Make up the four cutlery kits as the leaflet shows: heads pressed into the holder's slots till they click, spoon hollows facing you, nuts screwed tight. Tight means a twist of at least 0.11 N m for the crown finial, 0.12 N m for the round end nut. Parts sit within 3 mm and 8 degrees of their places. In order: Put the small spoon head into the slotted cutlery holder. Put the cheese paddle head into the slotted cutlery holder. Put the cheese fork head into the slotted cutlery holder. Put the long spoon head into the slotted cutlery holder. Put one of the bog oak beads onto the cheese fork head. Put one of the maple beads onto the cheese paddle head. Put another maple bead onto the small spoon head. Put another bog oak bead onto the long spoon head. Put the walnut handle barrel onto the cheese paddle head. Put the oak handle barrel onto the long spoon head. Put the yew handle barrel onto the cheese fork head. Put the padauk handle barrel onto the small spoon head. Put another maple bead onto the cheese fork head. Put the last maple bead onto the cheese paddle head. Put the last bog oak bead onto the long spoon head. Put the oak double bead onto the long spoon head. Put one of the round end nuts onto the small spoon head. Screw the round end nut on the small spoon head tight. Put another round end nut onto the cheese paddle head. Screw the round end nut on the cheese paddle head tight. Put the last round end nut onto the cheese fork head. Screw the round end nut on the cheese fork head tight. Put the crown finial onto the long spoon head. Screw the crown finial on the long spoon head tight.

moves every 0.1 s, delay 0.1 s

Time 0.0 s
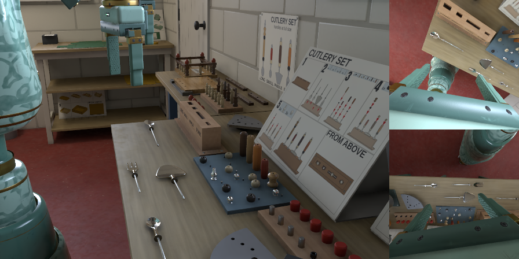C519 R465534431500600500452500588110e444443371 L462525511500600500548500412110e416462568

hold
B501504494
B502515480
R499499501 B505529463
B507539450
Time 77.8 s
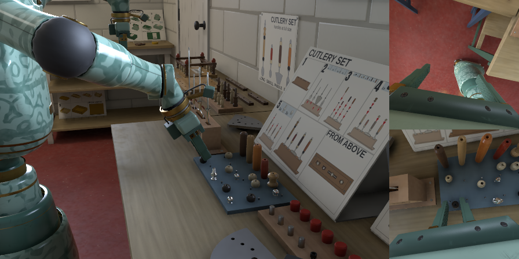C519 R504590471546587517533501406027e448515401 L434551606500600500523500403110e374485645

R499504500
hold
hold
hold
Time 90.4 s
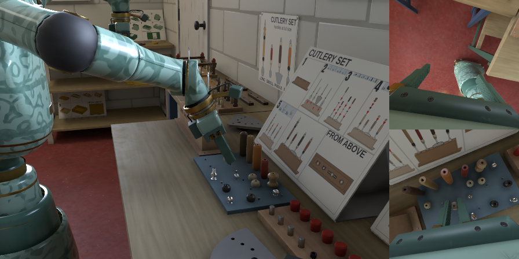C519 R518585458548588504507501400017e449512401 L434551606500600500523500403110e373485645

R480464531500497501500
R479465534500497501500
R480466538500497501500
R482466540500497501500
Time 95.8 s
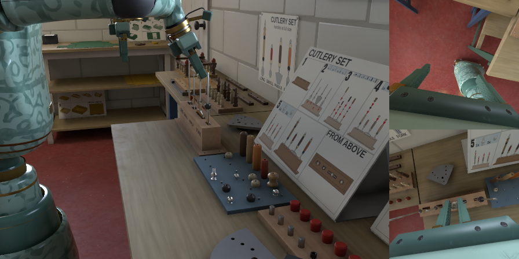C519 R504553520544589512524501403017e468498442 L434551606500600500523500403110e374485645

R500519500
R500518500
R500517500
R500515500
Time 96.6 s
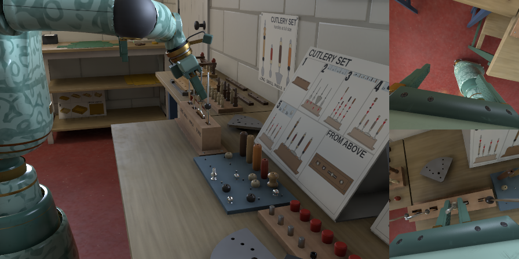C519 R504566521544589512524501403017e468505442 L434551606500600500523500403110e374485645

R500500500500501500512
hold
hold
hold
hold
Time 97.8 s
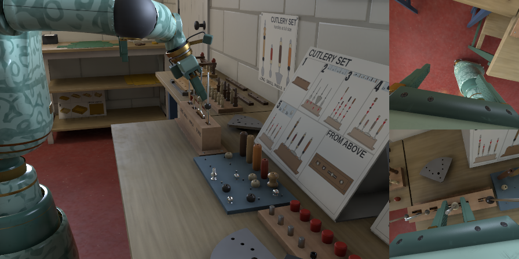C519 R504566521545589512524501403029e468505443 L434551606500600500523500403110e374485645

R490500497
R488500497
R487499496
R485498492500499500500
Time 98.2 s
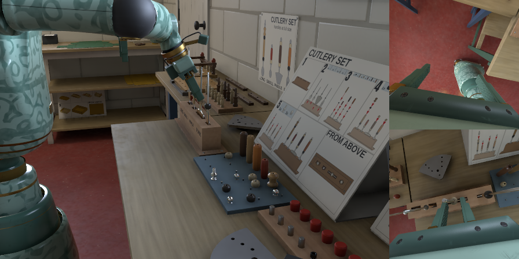C519 R500566519545589512524501403029e468505441 L434551606500600500523500403110e374485645

R484496486
R486493474500498499500
R491491463500496499500
R501496456500495499500
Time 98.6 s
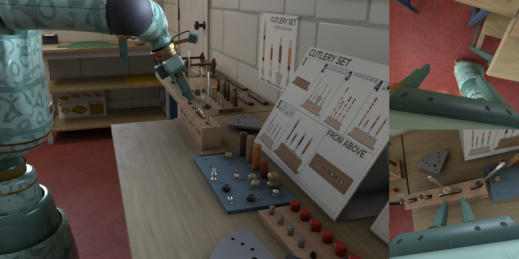C519 R494564513545588513526501403029e466503433 L434551606500600500523500403110e374485645

R512503453500495499500
R520512457500495500500
R526517462500495500500
R531522467500496499500
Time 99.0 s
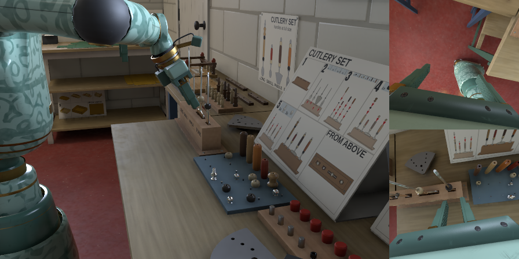C519 R499565493545588517533501406029e459505414 L434551606500600500523500403110e373485645

R532525471500496499500
R531526477501497499500
R528525482501498499500
R522521487500498499500
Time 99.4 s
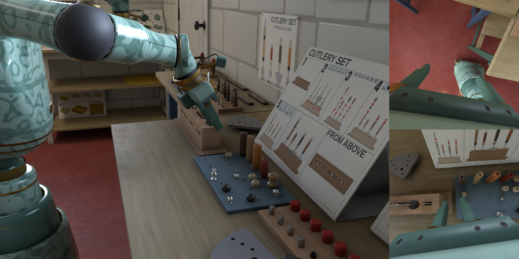C519 R513576481545587520539501408029e454510408 L434551606500600500523500403110e373485645

R515517492
R507513496e502503503
R502510499
R500505500
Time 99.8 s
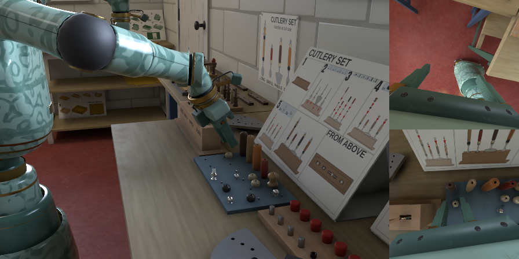C519 R520584477545587520541500409029e455514409 L434551606500600500523500403110e374485645

hold
hold
hold
hold
R500504501
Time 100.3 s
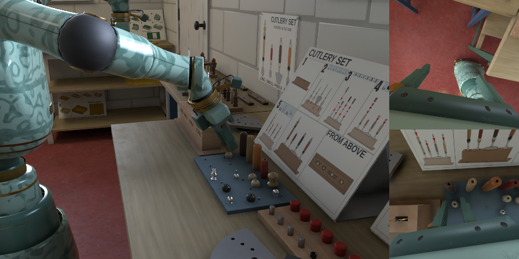C519 R520586477545587520540500409029e455514409 L434551606500600500523500403110e373485645

R501508502499500501500
R500510502
R500509500
R500508500
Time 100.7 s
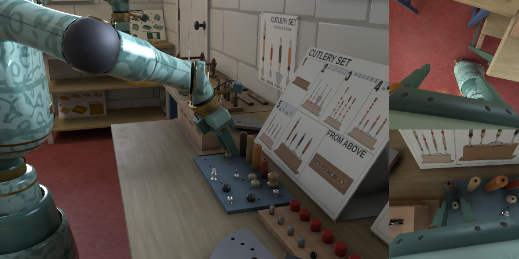C519 R520590477544588519540500409029e456515411 L434551606500600500523500403110e374485645

R500507500
hold
R499501500
hold
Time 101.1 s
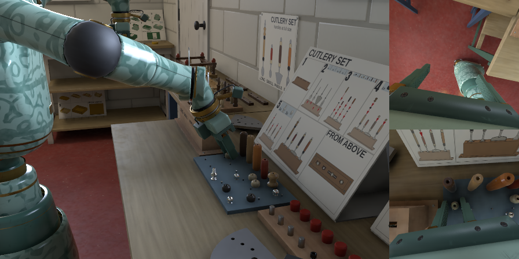C519 R520592478544588520540500409029e456517412 L434551606500600500523500403110e374485645

hold
R500500499500500501471
hold
hold
hold
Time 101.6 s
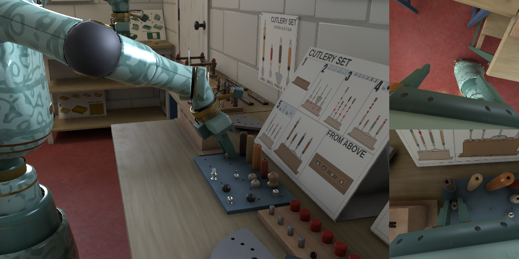C519 R520592477544588519540500409018e456517412 L434551606500600500523500403110e374485645

R500498500
R499492500
R499485500
R498477501
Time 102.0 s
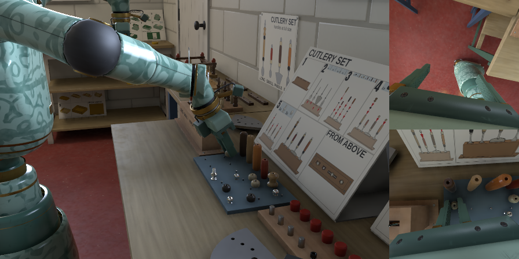C519 R520590477543588520540500409017e456516411 L434551606500600500523500403110e374485645

R494470503
R482468508
R469470514500501500500
R461476520500503500500
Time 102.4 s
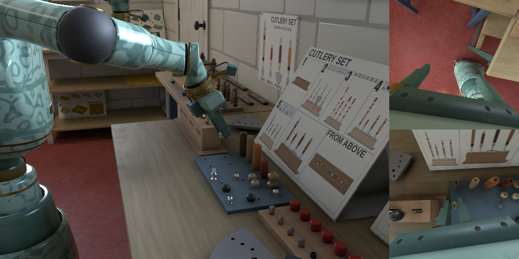C519 R515577480544588520540500408017e455511408 L434551606500600500523500403110e374485645

R458482524499503501500
R459484528499503501500
R463482531500503501500
R468480536500503501500e518486528
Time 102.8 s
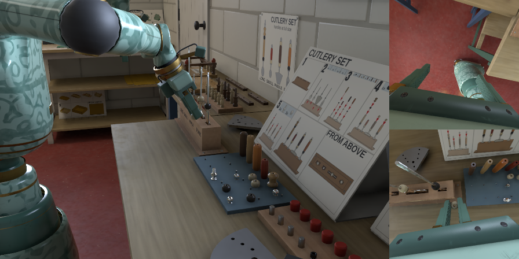C519 R497569491545588517536500407017e456508410 L434551606500600500523500403110e374485645

R473479540500503500500
R480479544499503500500
R488478545499504501500
R497478546500504501500
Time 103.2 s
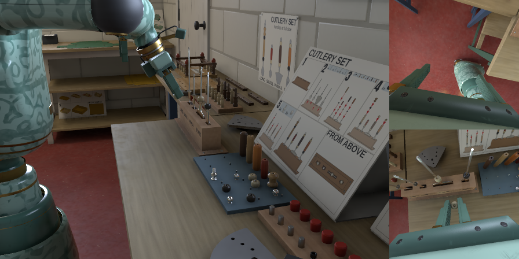C519 R486559508545588515531500405017e464501425 L434551606500600500523500403110e374485645

R505478545501503500500
R512480542501502500500
R516483537501502500500
R515486529500502500500
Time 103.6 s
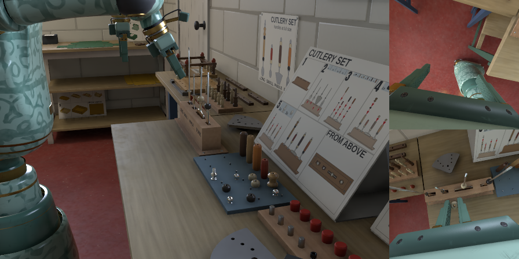C519 R489551528545589512526500404017e468494446 L434551606500600500523500403110e374485645

R511490522
R508492515501501499500
R506494510
R503497505
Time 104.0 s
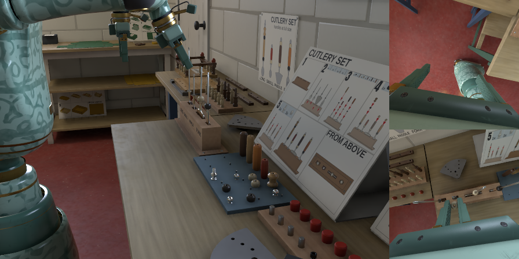C519 R494547537545588512524500403017e468492457 L434551606500600500523500403110e374485645

hold
hold
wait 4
R501500500
R502501500
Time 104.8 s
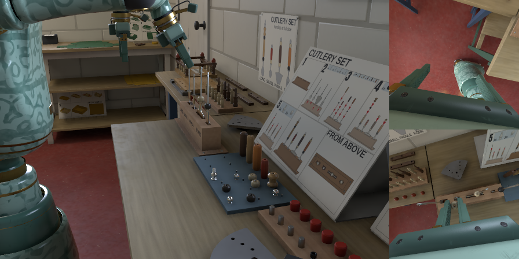C519 R494546538545588512524501403017e468492458 L434551606500600500523500403110e373485645

R503502500
R504502501
R504502501
R503502500
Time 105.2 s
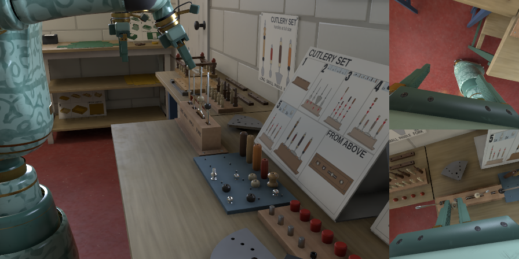C519 R496547538545588512524501403017e468493458 L434551606500600500523500403110e373485645

R503502500
R504502500
R503502501
R503503501
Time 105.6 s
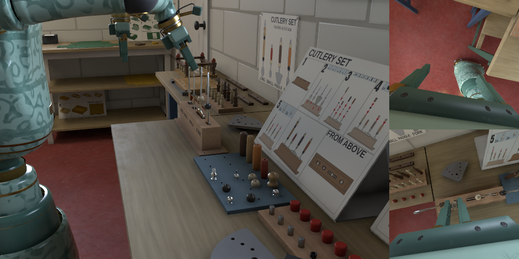C519 R498548538545588512524501403017e468494459 L434551606500600500523500403110e373485645

R502503500
R500503500
R500503500
R500503500
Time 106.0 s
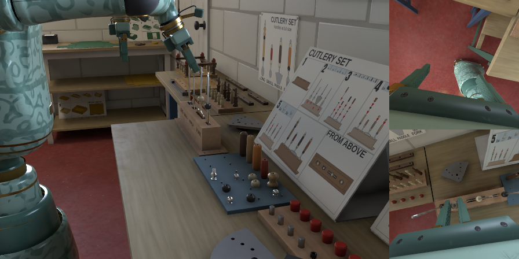C519 R499550538545588512524501403017e469496459 L434551606500600500523500403110e373485645

R499503499
R499503499
R500503500
R500503500
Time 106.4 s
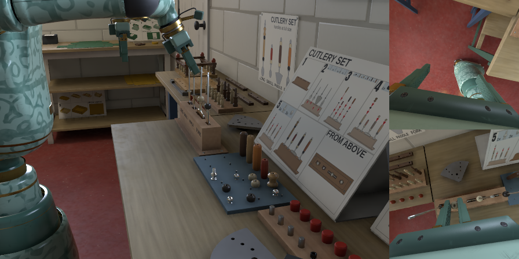C519 R498551538545588512524501403017e469497459 L434551606500600500523500403110e373485645

R499502500
hold
hold
R500505500499500500500
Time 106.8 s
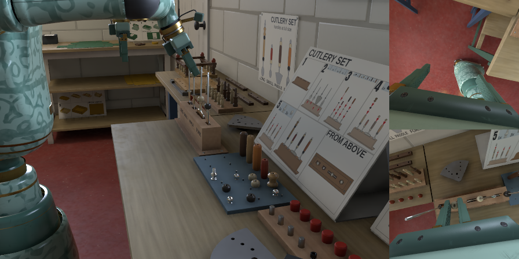C519 R498552538545588512524501403017e469497459 L434551606500600500523500403110e373485645

R500511500
R500515500
R500517499
R500517500
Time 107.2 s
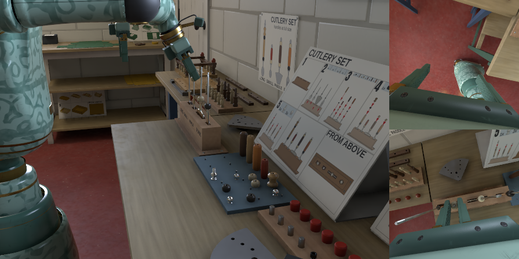C519 R498557539545589511524500403017e469500460 L434551606500600500523500403110e373485645

R500518500
R500516500
R500513500
R500507500
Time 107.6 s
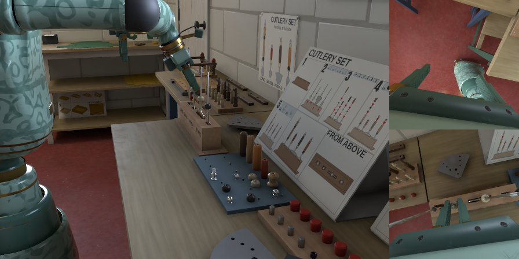C519 R498564539545589511524500403017e468504460 L434551606500600500523500403110e373485645

R500502500
hold
hold
R500500500500500500516
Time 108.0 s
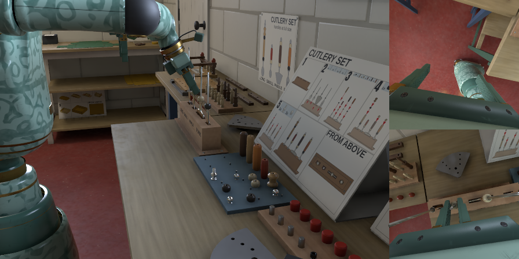C519 R498566539545588511524500403017e468506460 L434551606500600500523500403110e373485645

hold
hold
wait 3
R499499500
R494499498
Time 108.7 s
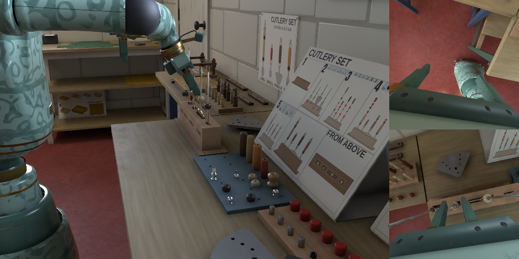C519 R499566539545588511524500403033e468506460 L434551606500600500523500403110e373485645

R488499496
R483500492
R481501486
R486504473500501500500
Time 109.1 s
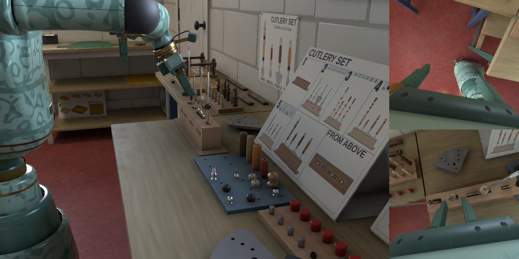C519 R493566536545588511524500403033e469505458 L434551606500600500523500403110e373485645

R493506460500502500500
R498507452500503500500
R502508448500503501500
R505509447500503501500
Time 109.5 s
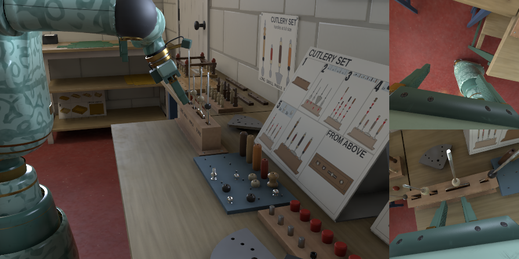C519 R491569518546588510521500402033e468505444 L434551606500600500523500403110e373485645

R507509448500503500500
R508509448500503500500
R509508448
R510508449500502500500
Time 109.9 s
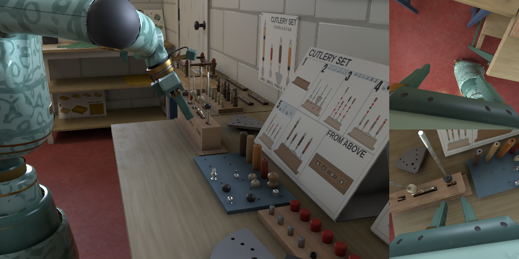C519 R495573495546588509517501402033e463507422 L434551606500600500523500403110e373485645

R511508449500503500500
R512508449500503500500e476498467
R513508450500503500500
R514507450500503500500
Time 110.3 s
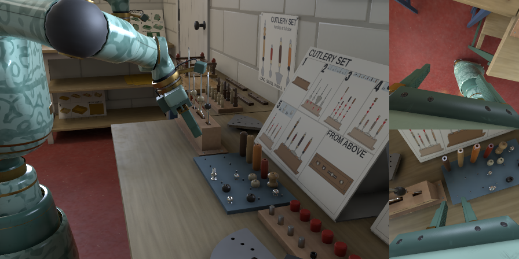C519 R500577473546588507514501401033e452508404 L434551606500600500523500403110e373485645

R516508450500503500500
R517508451500503499500
R518507452500503499500
R517507455
